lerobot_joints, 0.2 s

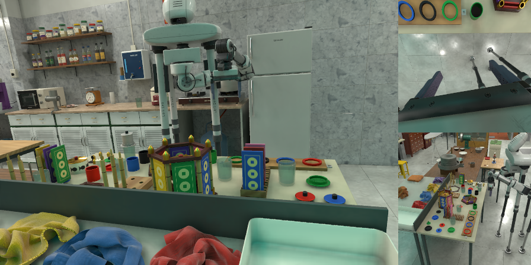R joints -113 92 62 135 68 108 154, 448 223 276, 0 0 -100, 0 -100 0, 110. Torso joints 645. Base. Camera 1725 205 416, -97 -9 -24, -8 99 -8
{"j1.pos": -112.6, "j2.pos": 91.8, "j3.pos": 61.7, "j4.pos": 134.8, "j5.pos": 68.0, "j6.pos": 108.3, "j7.pos": 153.8, "grip.pos": 100, "t1.pos": 645.2, "forward.pos": 0.0, "left.pos": 0.0, "turn_left.pos": 0.0}

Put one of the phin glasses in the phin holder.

{"j1.pos": -112.7, "j2.pos": 91.8, "j3.pos": 61.6, "j4.pos": 134.9, "j5.pos": 67.9, "j6.pos": 108.3, "j7.pos": 153.8, "grip.pos": 100, "t1.pos": 645.2, "forward.pos": 56.7, "left.pos": -2.0, "turn_left.pos": 1.7}
